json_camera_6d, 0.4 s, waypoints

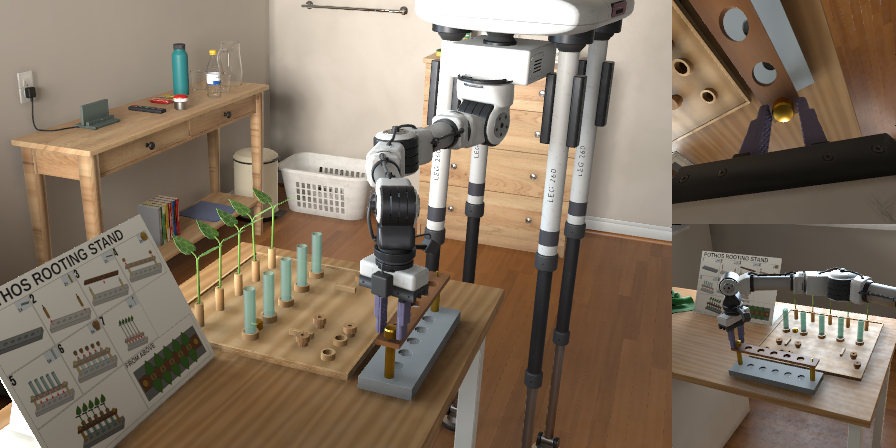R 96 180 1382, -2 94 35, 79 22 -57, 32. Base. Camera 775, 2 -94 -35
{"arm": {"position": [0.096, 0.180, 1.382], "rotation": [0.615, -0.264, 0.743, 0.788, 0.224, -0.573], "gripper": 0.032}, "base": [0.000, 0.000, 0.000]}

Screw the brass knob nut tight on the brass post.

{"arm": {"position": [0.095, 0.179, 1.382], "rotation": [-0.316, -0.337, 0.887, 0.949, -0.093, 0.302], "gripper": 0.032}, "base": [0.000, 0.000, 0.000]}
